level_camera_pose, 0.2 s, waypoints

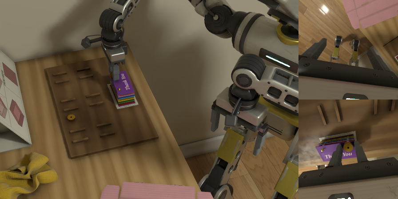R -105 1075 1281, 0 100 0, -35 0 94, 33. L 221 891 822, 0 100 0, -77 0 63, 110. Base. Camera 1159, 1 68 73, 100 -1 0
R474769570500600500465500594033 L555723455500600500423500563110 B500500500

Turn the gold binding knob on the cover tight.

R474769570500600500423500564033
